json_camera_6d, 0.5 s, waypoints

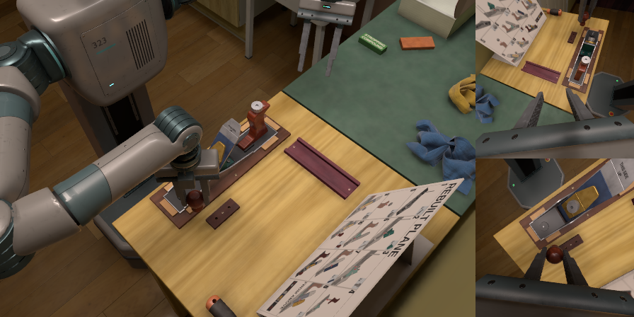R -98 94 974, 4 56 83, 100 -5 -1, 40. L 194 -227 1065, -12 88 45, -96 -22 17, 58. Base. Camera 959, -3 -55 -83
{"right": {"position": [-0.098, 0.094, 0.974], "rotation": [-0.040, -0.828, 0.559, 0.998, -0.055, -0.010], "gripper": 0.040}, "left": {"position": [0.194, -0.227, 1.065], "rotation": [-0.249, 0.417, -0.874, -0.961, -0.215, 0.171], "gripper": 0.058}, "base": [0.000, 0.000, 0.000]}

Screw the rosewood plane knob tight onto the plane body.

{"right": {"position": [-0.136, 0.070, 1.010], "rotation": [-0.233, -0.807, 0.543, 0.972, -0.212, 0.103], "gripper": 0.001}, "left": {"position": [0.194, -0.227, 1.065], "rotation": [-0.249, 0.417, -0.874, -0.962, -0.215, 0.171], "gripper": 0.058}, "base": [0.000, 0.000, 0.000]}
